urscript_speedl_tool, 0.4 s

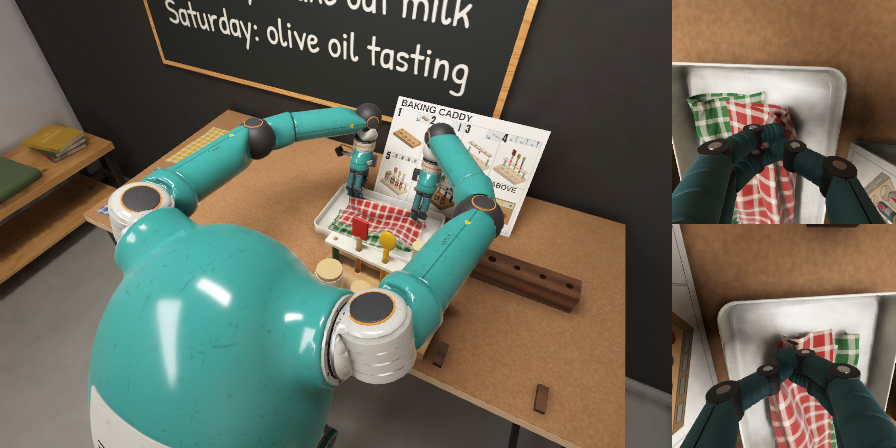R 237 769 793, -7 99 -13, -46 -15 -87, 0, tips 0 1 142, 12 0 142, -12 11 147. L 64 767 886, -7 99 -12, 47 15 87, 0, tips 0 -5 140, 12 -9 145, -12 -6 144. Base. Camera 828, 0 71 70, 100 0 0

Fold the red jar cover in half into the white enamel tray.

speedl(in_tool([-0.001, -0.013, 0.007, 0.07, -0.01, 0.00]), a=5) # right
rq_move(255) # right
set_thumb([0.000, 0.000, 0.000]) # right
set_index([0.000, 0.000, 0.000]) # right
set_middle([0.000, 0.000, 0.000]) # right
speedl(in_tool([-0.001, 0.013, 0.008, -0.07, -0.01, 0.00]), a=5) # left
rq_move(255) # left
set_thumb([0.000, 0.000, 0.000]) # left
set_index([0.000, 0.000, 0.000]) # left
set_middle([0.000, 0.000, 0.000]) # left
set_base([0.000, 0.000, 0.000])
